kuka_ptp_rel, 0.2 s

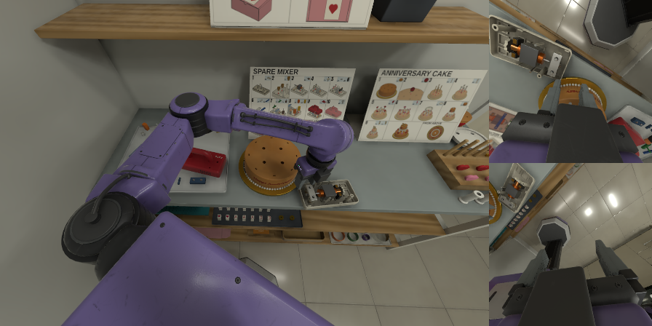R joints 162 74 57 118 8 -152 109, 341 -320 375, 0 0 -100, 0 -100 0, 94. L joints 88 23 92 102 -56 -111 -16, 447 11 126, 0 -1 -100, -76 65 -1, 38. Torso joints 780. Base. Head 31 55. Camera 112 36 625, 49 30 -82, 52 -86 0

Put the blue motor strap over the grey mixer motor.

R: PTP_REL {A1 0.08, A2 0.19, A3 -0.10, A4 0.00, A5 0.06, A6 -0.20, A7 0.04}
L: PTP_REL {A1 1.06, A2 8.47, A3 -1.00, A4 6.97, A5 -0.03, A6 1.03, A7 6.25}
